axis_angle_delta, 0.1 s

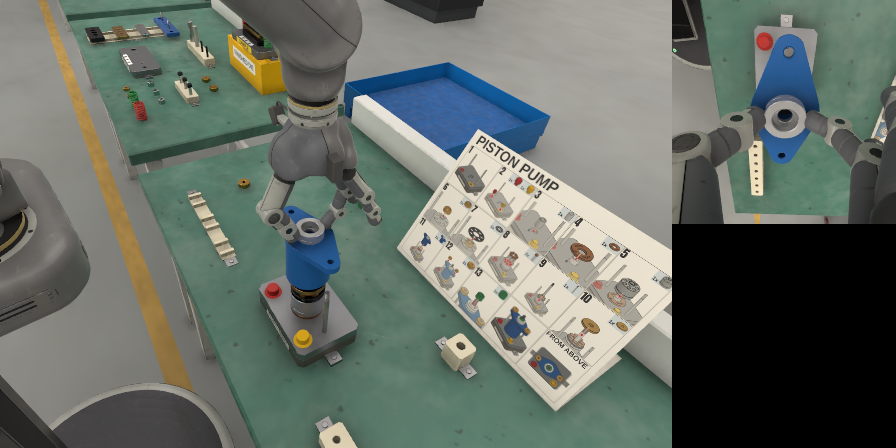R 440 -198 240, 0 0 -100, 99 -14 0, 37, tips 0 -30 175, 30 100 175, 0 30 177, -30 99 175. Base. Camera 150 -566 665, 51 54 -67, 77 -64 6

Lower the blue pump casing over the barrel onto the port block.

position: -0.1 0.1 -1.9; rotation: 0.64 -0.77 0.00 0.7; gripper: 2.2; thumb: 0.0 2.9 -1.2; index: 0.0 0.0 0.0; middle: 0.0 -4.2 -1.9; ring: 0.0 0.0 0.0
base: 0.0 0.0 0.0
